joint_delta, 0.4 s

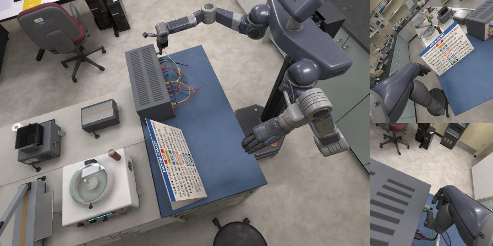R joints 41 92 -87 47 63 -90 106, 639 -443 996, 21 18 -96, -9 -97 -20, 12, tips 17 28 107, 17 66 107, 6 43 74, -10 40 64, -21 38 58. L joints 81 98 -30 86 90 -113 9, 377 432 1260, 0 0 -100, -100 0 0, 96, tips 15 12 123, 21 -106 124, 4 -106 125, -13 -107 122, -28 -104 102. Torso joints 566. Base. Camera 635 669 1994, -1 -47 -88, -96 26 -12

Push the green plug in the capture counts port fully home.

R645548502741524500408501t501500500i500500500m500500500r500500502l500500501 L500501500499500500500500 B500500500
